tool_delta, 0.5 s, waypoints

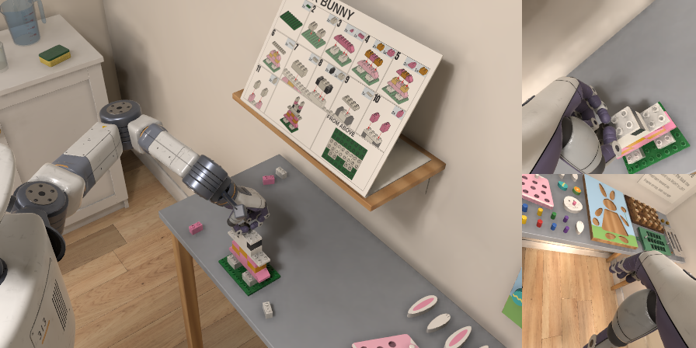R -27 917 373, 0 100 0, 100 0 6, 96, tips 15 -12 123, 21 106 124, 4 106 125, -13 107 122, -28 104 102. L -32 1010 940, -6 100 -4, -81 -7 -58, 0, tips 18 -37 104, 19 -57 105, 7 -43 72, -10 -40 64, -21 -39 58. Base. Camera 1944, 0 66 75, 100 0 0

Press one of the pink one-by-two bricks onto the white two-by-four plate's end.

R499500499500500500500 L500502472500499501507t499505502i499495503m500500501r500500502l500500502 B500500500
